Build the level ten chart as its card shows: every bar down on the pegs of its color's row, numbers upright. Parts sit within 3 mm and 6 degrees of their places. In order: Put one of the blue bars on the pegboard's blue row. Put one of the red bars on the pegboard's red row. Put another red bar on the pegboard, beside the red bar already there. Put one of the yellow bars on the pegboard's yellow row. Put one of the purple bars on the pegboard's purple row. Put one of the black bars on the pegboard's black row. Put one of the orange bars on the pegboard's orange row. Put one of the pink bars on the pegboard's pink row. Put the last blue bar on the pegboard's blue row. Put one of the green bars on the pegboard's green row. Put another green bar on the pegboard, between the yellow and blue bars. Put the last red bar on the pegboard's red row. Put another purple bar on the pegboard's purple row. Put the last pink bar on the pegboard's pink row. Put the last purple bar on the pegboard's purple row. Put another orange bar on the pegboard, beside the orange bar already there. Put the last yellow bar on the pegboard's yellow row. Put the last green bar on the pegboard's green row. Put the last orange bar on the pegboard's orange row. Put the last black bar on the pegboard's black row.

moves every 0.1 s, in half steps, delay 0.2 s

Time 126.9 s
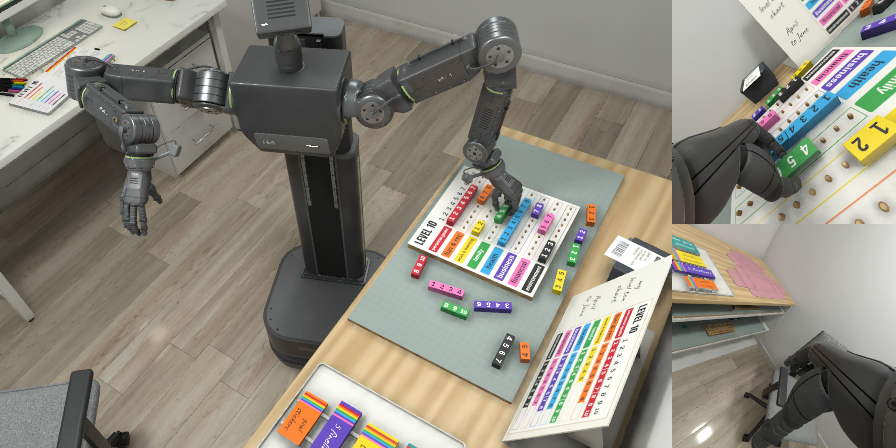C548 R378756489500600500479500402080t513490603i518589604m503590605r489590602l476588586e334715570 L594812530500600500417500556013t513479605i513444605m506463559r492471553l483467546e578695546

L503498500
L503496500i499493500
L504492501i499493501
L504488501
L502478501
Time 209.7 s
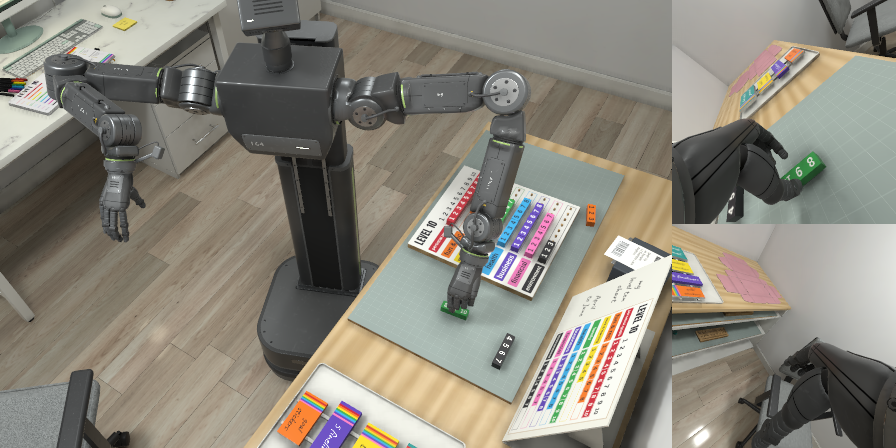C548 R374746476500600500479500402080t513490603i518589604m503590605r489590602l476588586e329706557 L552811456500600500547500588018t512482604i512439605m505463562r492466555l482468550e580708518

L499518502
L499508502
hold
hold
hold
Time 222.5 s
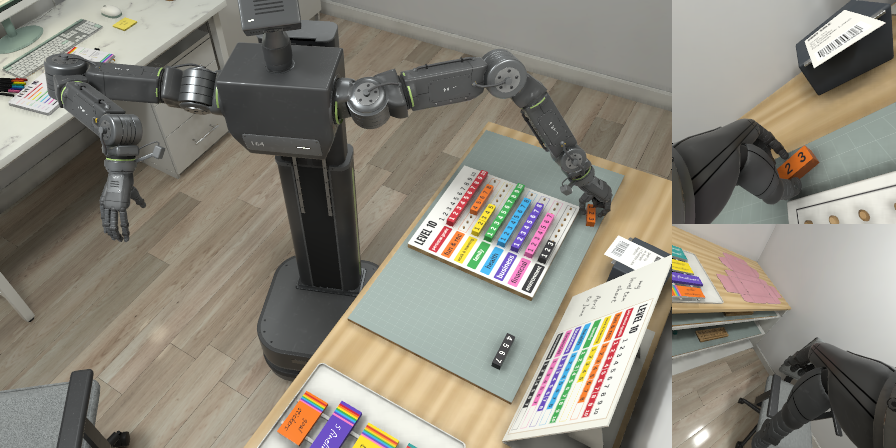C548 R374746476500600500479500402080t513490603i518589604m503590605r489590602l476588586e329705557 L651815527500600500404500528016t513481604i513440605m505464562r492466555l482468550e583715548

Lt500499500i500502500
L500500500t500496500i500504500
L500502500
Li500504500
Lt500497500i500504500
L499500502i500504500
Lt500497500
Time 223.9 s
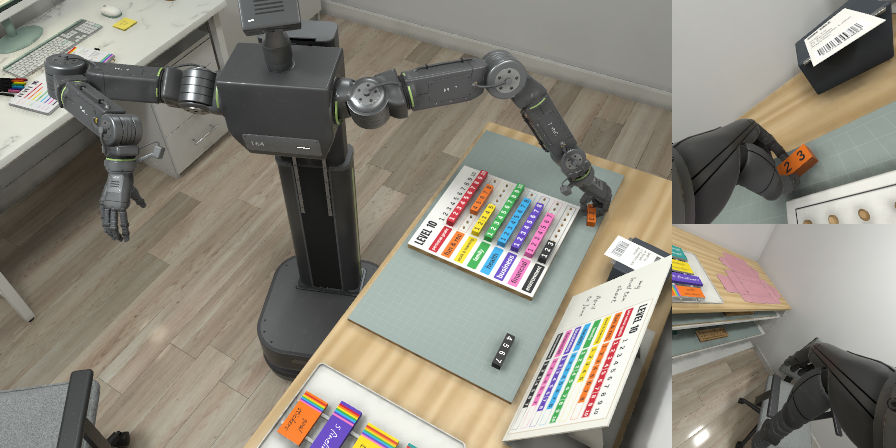C548 R374746476500600500479500402080t513490603i518589604m503590605r489590602l476588586e329705557 L651815527500600500404500528008t513476604i513448605m505463559r492466552l482467548e583715548

Lr500502499l500500498
hold
Lr500501500
Lr500501501
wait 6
L499476502
L499452502
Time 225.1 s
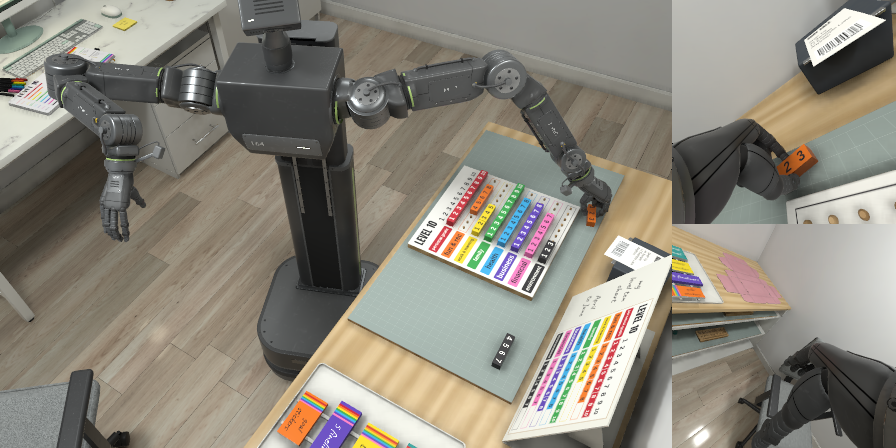C548 R374746476500600500479500402080t513490603i518589604m503590605r489590602l476588586e329705557 L651815527500600500404500528008t513476604i513447605m506463556r492469552l482467545e583715548

L494436500500504500500
L486436501500514500500
L464452499500540500500
L443470499500566500500
L423488498497588500500
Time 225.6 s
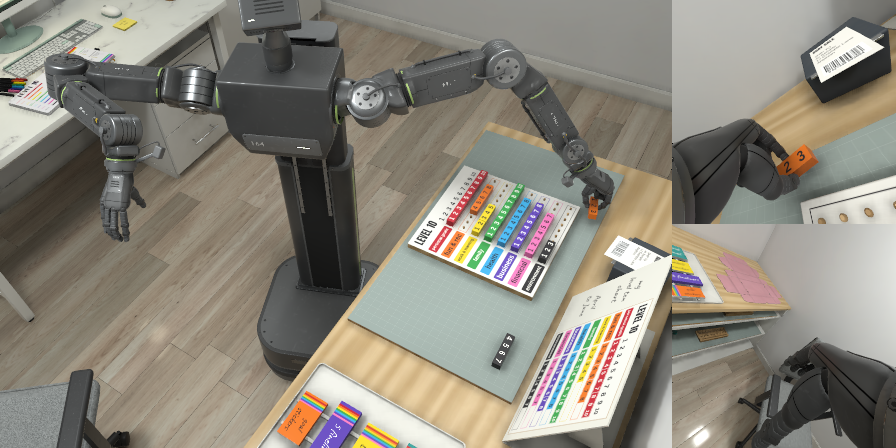C548 R374746476500600500479500402080t513490603i518589604m503590605r489590602l476588586e329705557 L650806527500600501405500532008t512476604i513447605m506463556r492469552l482467545e581706552

L415496499497600500500
L412500499499606502500
L410502498499608502500
L410502498499608502500
L409502497499608502500
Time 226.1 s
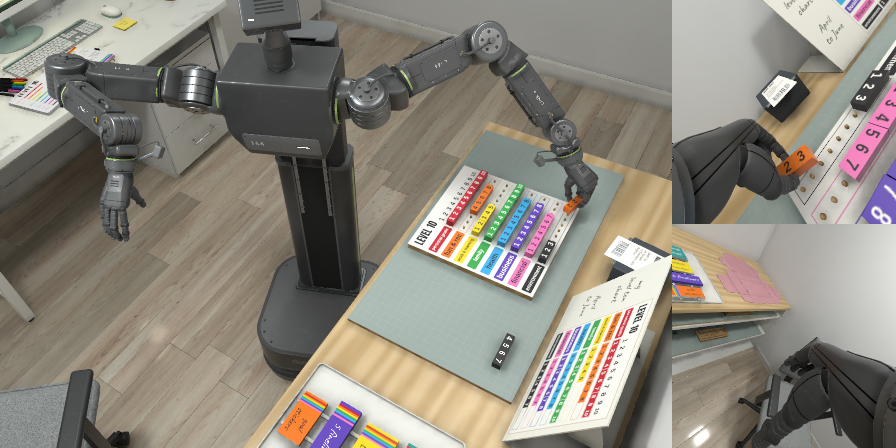C548 R374746477500600500479500402080t513490603i518589604m503590605r489590602l476588586e329705557 L634803526501600501446500584008t512476604i513447605m506463556r492469552l482467545e573713576

L409500497500608503500
L409500497500608503500
L409500497500608503500
L410502495500608503500
L410502495500608503500
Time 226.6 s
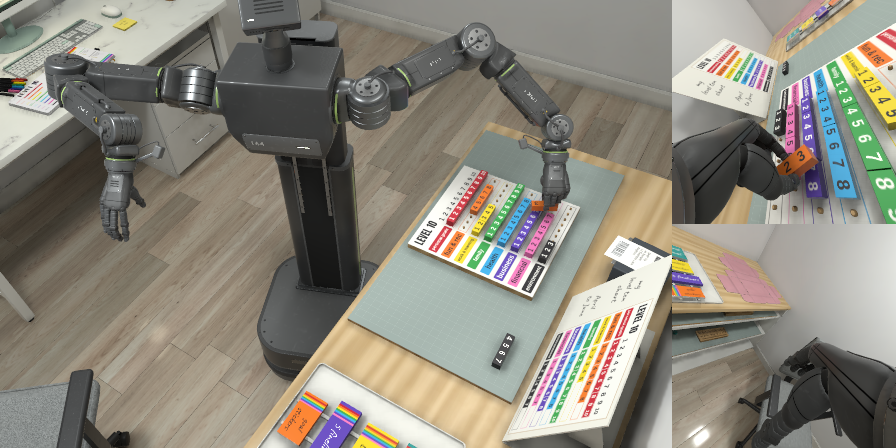C548 R374746477500600500479500402080t513490603i518589604m503590605r489590602l476588586e329705557 L612803525501600500532500595008t512476604i513447605m506463556r492469552l482467545e571718580

L412500496500608503500
L409500497500610503500e521476460
L409500497502608501500e526456441
L409500497502608501500
L409502497502608501500
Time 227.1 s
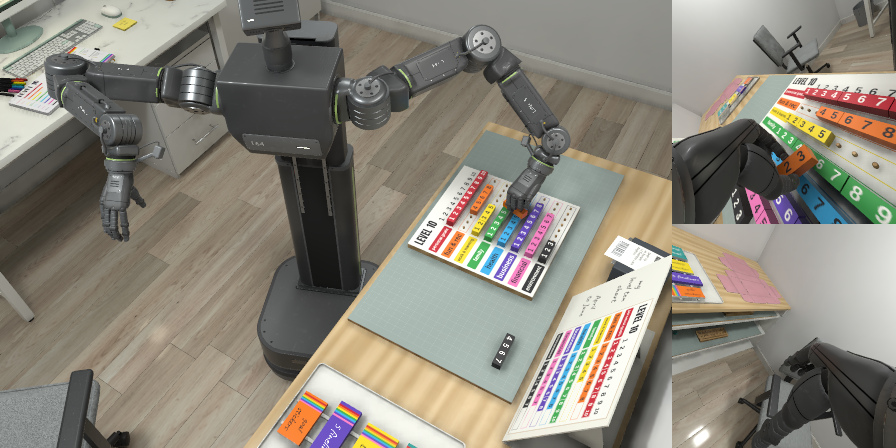C548 R374746477500600500479500402080t513490603i518589604m503590605r489590602l476588586e329705557 L595803525501600500587499550008t512476604i513447605m506463556r492469552l482467545e575714573

L410504495500608503500e521464431
L412506496500604503500e518470434
L422510497500592503500e516482440
L436510499502576501500e512494458
L459508499502550501500e509500471
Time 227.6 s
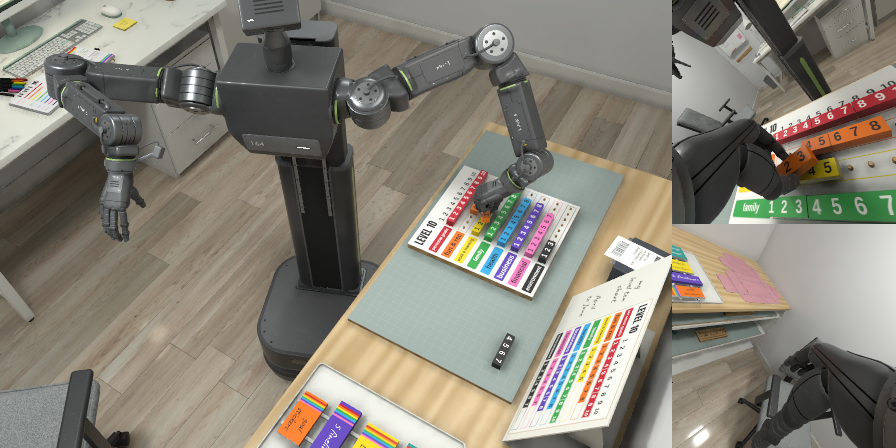C548 R374746476500600500479500402080t513490603i518589604m503590605r489590602l476588586e329705557 L574804524501600500594499466008t512476604i513447605m506463556r492469552l482467545e579706560

L476504501502528501500e505502481
hold
hold
hold
hold
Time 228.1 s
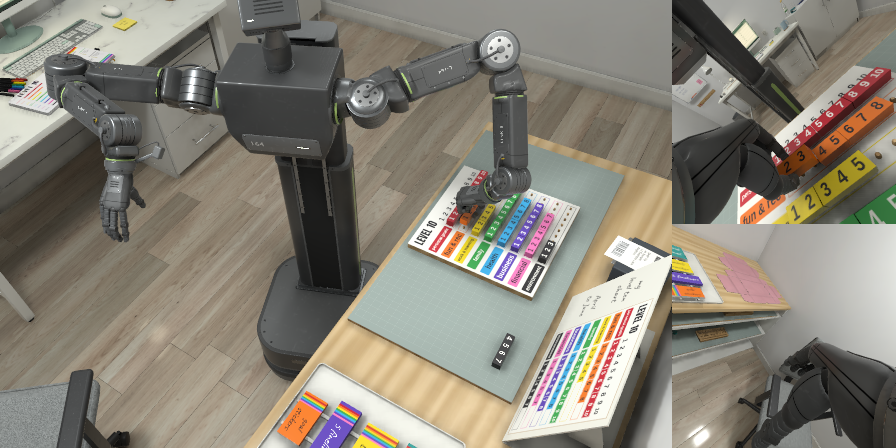C548 R374746476500600500479500402080t513490603i518589604m503590605r489590602l476588586e329706557 L569805523500600500584500445008t512476604i513447605m506463556r492469552l482467545e580706555

hold
L500502500500498500500
L497504497500494500500
L497508497498492499500
L497510500
L499512502
L500512503
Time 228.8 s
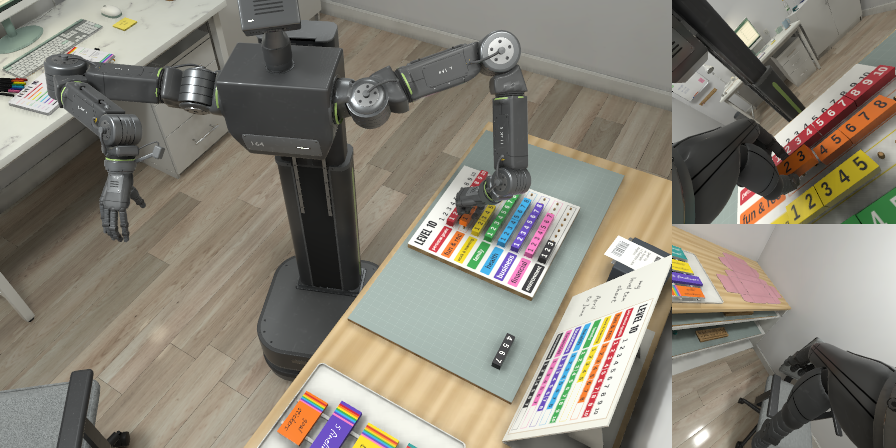C548 R374746476500600500479500402080t513490603i518589604m503590605r489590602l476588586e329706557 L568806523500600500585500448008t512476604i513447605m506463556r492469552l482467545e580707555

L500514503
L500514503
L499512502
L499512502
L499512502
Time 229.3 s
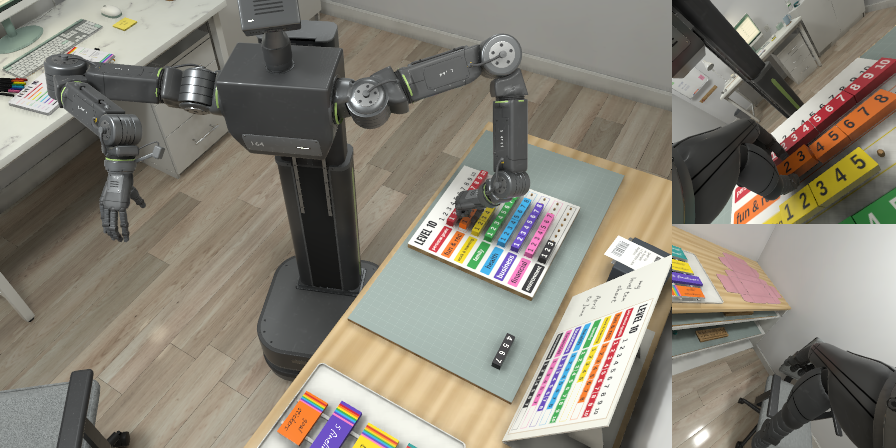C548 R374746476500600500479500402080t513490603i518589604m503590605r489590602l476588586e329706557 L569809523500600500586500448008t512476604i513447605m506463556r492469552l482467545e581708553

hold
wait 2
Lt501495499i501505499
Lt500498500i500501500
Lt500501500i500499500
Lt500501500i500499500
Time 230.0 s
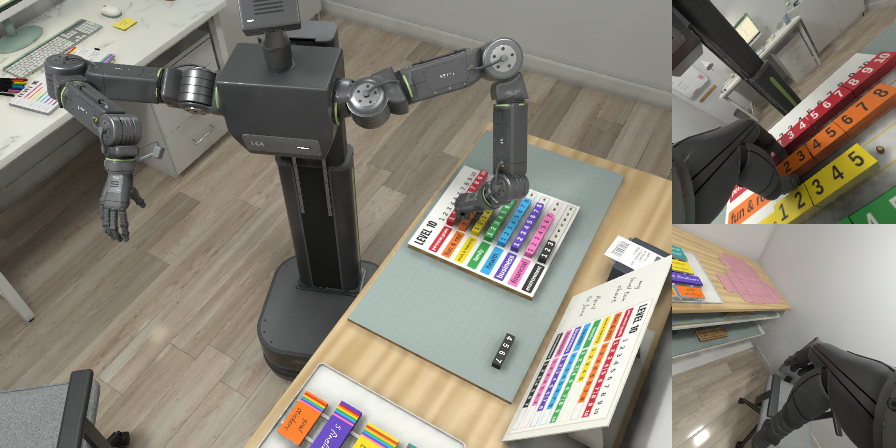C548 R374746476500600500479500402080t513490603i518589604m503590605r489590602l476588586e329706557 L568811523500600500586500448009t512477604i513446605m506463556r492469552l482467545e581709552

Lt500502500i500498500
hold
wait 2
L502498501i500498500
Li500497500
L502494501
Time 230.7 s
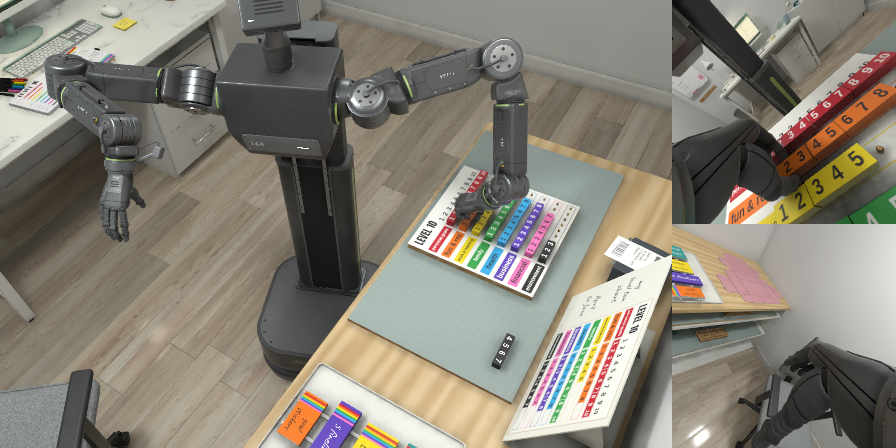C548 R374746476500600500479500402080t513490603i518589604m503590605r489590602l476588586e329706557 L568811523500600500586500448010t512477604i514446605m505463556r492469552l482467545e581709552

L499492502t500502500
L499486502
L499478502t500501500
L500468500500498500500m500500503r500499501l500500501
L500464494500494500500i499500500m500500504
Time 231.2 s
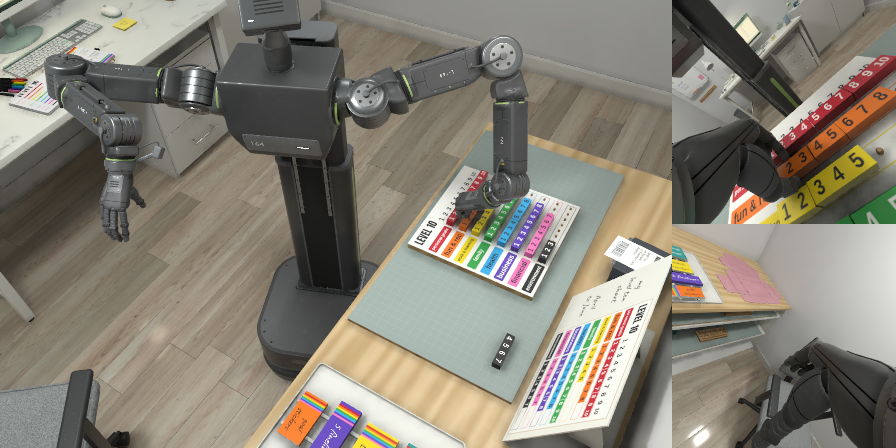C548 R374746476500600500479500402080t513490603i518589604m503590605r489590602l476588586e329706557 L569809523500600500586500448013t512479604i514443605m505463556r492469552l482467545e581707554

L500468484500484500500m500500505l500500501
L503480456499458502500i499499500m500500502r500499501l500500501e499508510
L505490429499432502500m500500502l500500501e504522501
L509498406499410502500l500500501e507526495
L511500394500398500500r500499501l500500501e506522492
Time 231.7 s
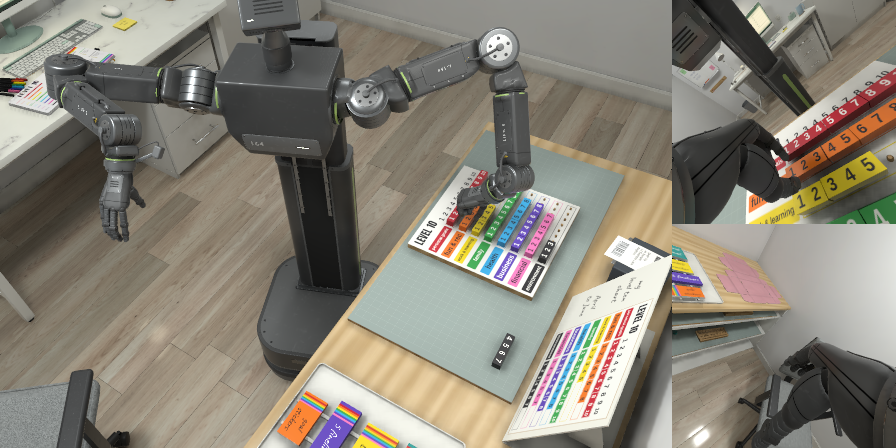C548 R374746477500600500479500402080t513490603i518589604m503590605r489590602l476588586e329706557 L569803514500600500597500474013t512479604i513442605m506464561r492467553l482467547e580707556

L510500388500394500500l500500501e505518494
L509498387499392502500l500500501
L509498387497392500500r500500501l500500501
L509498387497392500500l500500501
L510498388498392499500r500500501l500500501
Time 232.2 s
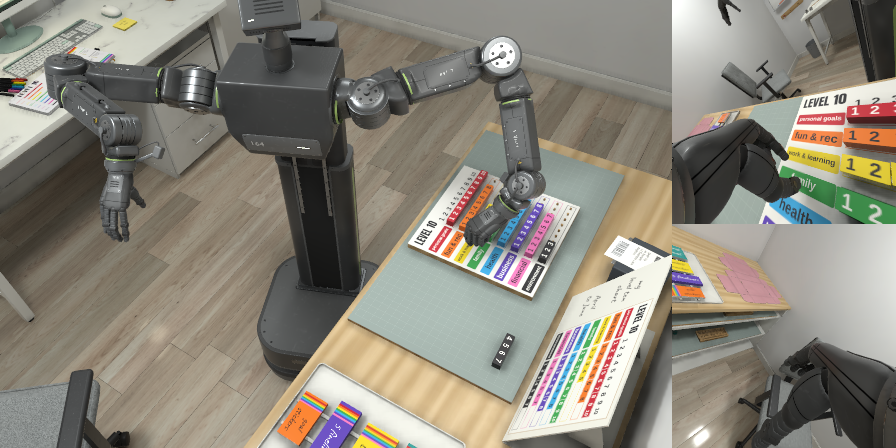C548 R374746476500600500479500402080t513490603i518589604m503590605r489590602l476588586e329705557 L571803493500600501590500544013t512479604i513442605m506464562r492467554l482467548e581710553

L509498390498396499500l500500502
L507498401497406497500
L507498414497416497500
L506496421496424499500
L505498426496428499500
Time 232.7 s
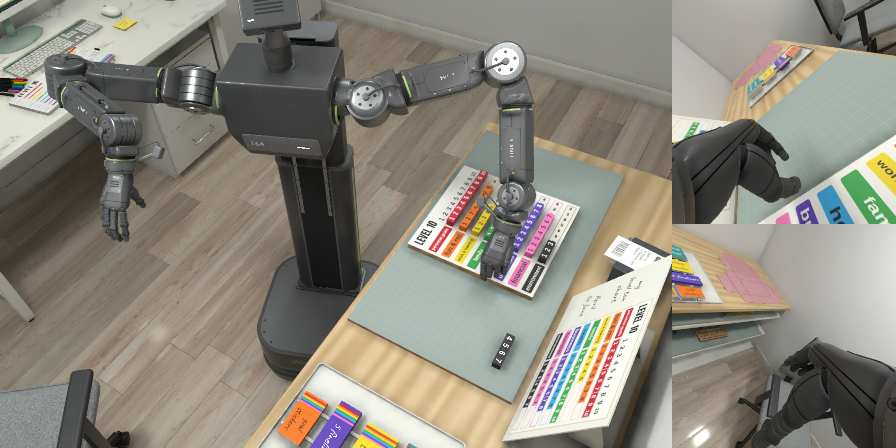C548 R374746476500600500479500402080t513490603i518589604m503590605r489590602l476588586e329705557 L573803470500600501537499593013t512479604i513442605m506464562r492467555l482467550e582705541

L502498426497430500500
L502500426498428499500e470470386
L505500413498418499500e463482383
L508502403498406499500e455494376
L509502396500398497500
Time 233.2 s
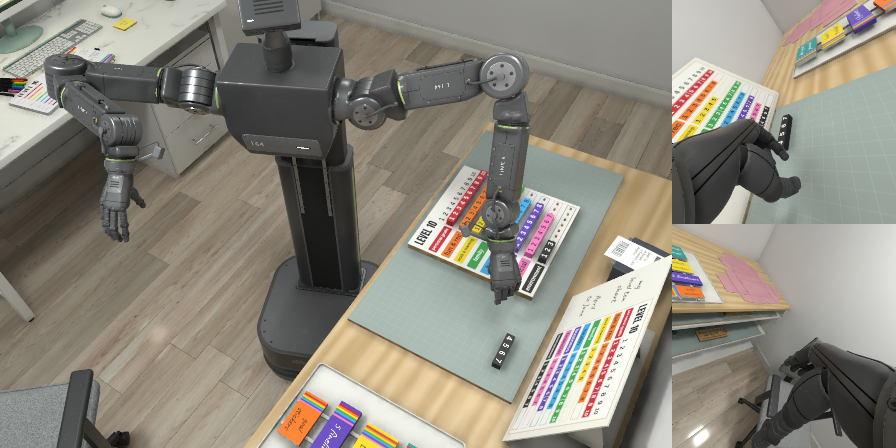C548 R374746476500600500479500402080t513490603i518589604m503590605r489590602l476588586e329705557 L575802452499600500482500598013t512479604i513442605m506464562r492467555l482467550e576697517

L506504396501398498500
L502506408500408500500e428518380
L499508426500426500500
L497506453498450499500
L498502475498472499500
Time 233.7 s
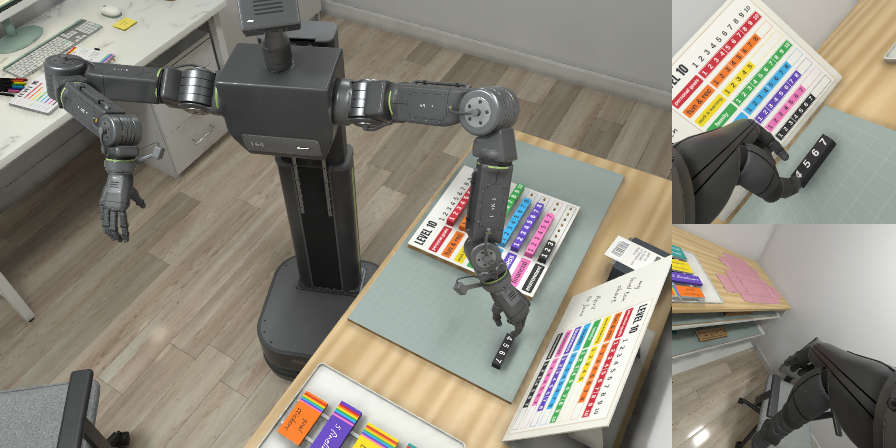C548 R374746476500600500479500402080t513490603i518589604m503590605r489590602l476588586e329706557 L577804430500600500420500560013t512479604i513442605m506464562r492467555l482467550e563698490

hold
hold
hold
hold
L499518502t500503500i500497500
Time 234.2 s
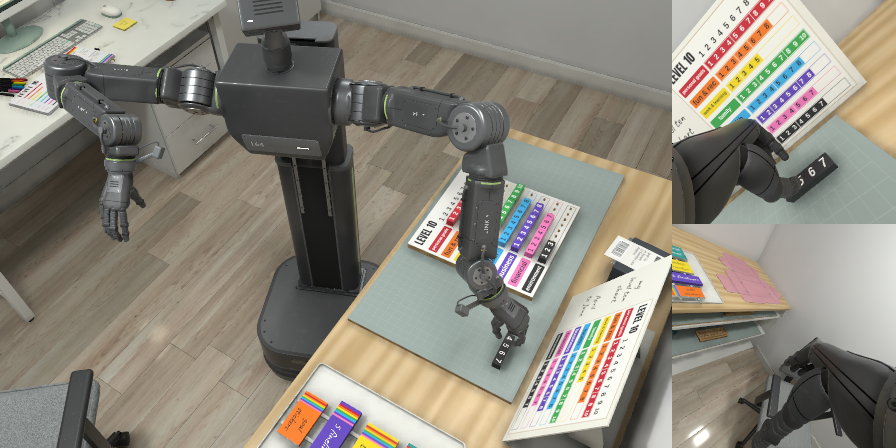C548 R374746476500600500479500402080t513490603i518589604m503590605r489590602l476588586e329706557 L576804427500600500415500553013t512479604i513442605m506464562r492467555l482467550e559700486

L499538502
L500550503i500498500
L500548503
L500538503
L499526504
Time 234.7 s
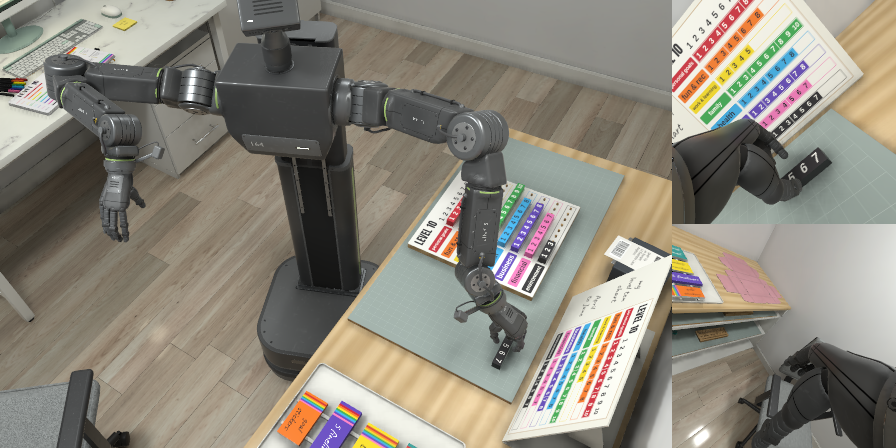C548 R374746476500600500479500402080t513490603i518589604m503590605r489590602l476588586e329706557 L576811427500600500415500553017t512482604i513439605m506464562r492467555l482467550e559706483

L499514504
hold
hold
hold
Lt501497500i500502500
